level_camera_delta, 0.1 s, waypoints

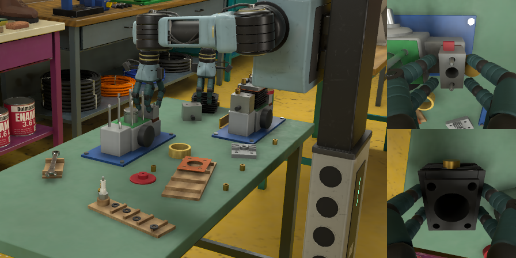R 63 598 2130, 0 100 0, -11 0 -99, 66, tips 19 -40 131, 19 42 131, -19 41 131, -19 -41 131. L -120 542 1824, 0 100 1, 46 -1 89, 38, tips 20 27 130, 19 -27 131, -19 -27 130, -19 27 130. Base. Camera 648, 1 32 95, 100 -3 0

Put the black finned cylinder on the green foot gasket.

R500496500500500500485t500519497i500471495m500472495r500528495 L500457500499500500502t500501500i500499500m500498501r500502500 B500500500
